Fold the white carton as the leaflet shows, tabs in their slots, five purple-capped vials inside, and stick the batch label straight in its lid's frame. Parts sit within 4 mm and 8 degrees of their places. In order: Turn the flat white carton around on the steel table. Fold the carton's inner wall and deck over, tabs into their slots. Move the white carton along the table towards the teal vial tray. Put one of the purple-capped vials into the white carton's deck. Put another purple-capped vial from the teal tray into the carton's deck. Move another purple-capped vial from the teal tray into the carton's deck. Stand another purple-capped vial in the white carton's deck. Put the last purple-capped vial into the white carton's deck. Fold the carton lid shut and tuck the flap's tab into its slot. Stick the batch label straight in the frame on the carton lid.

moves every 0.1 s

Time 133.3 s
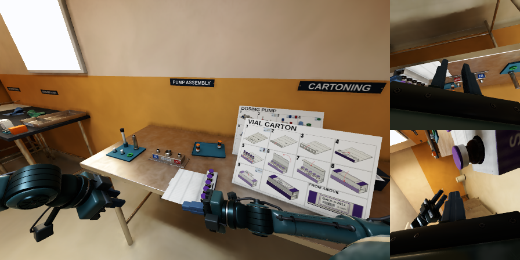C524 R491599324410528532521595476000e613577288 L441593325525581553424483562028e372535247

R505492507467502500500e501464521 L519502508507475473500
R505493508470502498500e499469517 L518502508507477474500
R505493509470503497500e498477513 L517502508506478473500
R506493510469504496500e497484510 L518502508506479471500
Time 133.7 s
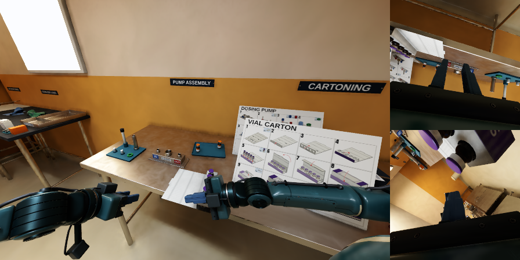C524 R493596327411542520520573435000e613563296 L449594329532564570406513531028e371547247

R508493512465507492500e495489511 L520503509508479467500
R510492514461509489500e491492514 L521503511509478462500
R511492517459513486500e487493518 L522504511510480459500
R513494519461516483500e482494521 L522505511511483459500
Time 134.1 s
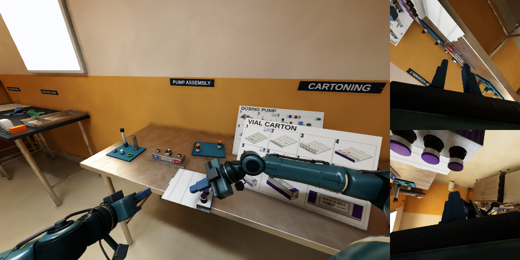C524 R498593333421561503515524404000e610559301 L458596333534536587420559507028e375572247

R515496521463519480500e481490522 L522505511511487459500
R516497523466522479500e479489522 L520505510511490462500
R516498525470525477500 L515506506509494472500
R516500525473528476500 L510505504506497482500
